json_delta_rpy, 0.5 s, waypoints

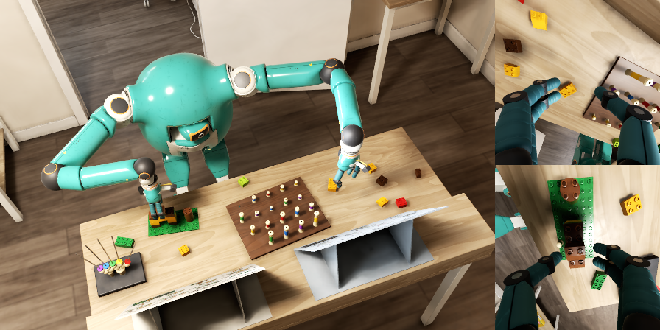R 380 -178 875, 2 0 -100, 99 -16 2, 46, tips 0 -32 145, 12 31 147, -12 31 146. L 483 492 909, 1 0 -100, 48 -88 0, 52, tips 0 35 146, 12 -34 147, -12 -34 147. Base. Camera 1414 -35 2362, -60 11 -79, 26 96 -6

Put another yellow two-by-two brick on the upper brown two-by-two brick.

{"right": {"position": {"x": 88.4, "y": 26.4, "z": -3.1}, "rotation": {"roll": -0.4, "pitch": 1.1, "yaw": 15.8}, "grip": 0.41, "thumb": {"thumb_x": 0.0, "thumb_y": -3.3, "thumb_z": 0.0}, "index": {"index_x": 0.0, "index_y": 3.3, "index_z": 0.0}, "middle": {"middle_x": 0.0, "middle_y": 3.2, "middle_z": 0.0}}, "left": {"position": {"x": -0.1, "y": 0.1, "z": -0.4}, "thumb": {"thumb_x": 0.0, "thumb_y": 0.3, "thumb_z": 0.0}, "index": {"index_x": 0.0, "index_y": -0.3, "index_z": 0.0}, "middle": {"middle_x": 0.0, "middle_y": 0.4, "middle_z": 0.2}}, "base": {"forward": -0.1, "left": -0.2, "turn_left": 0.0}}
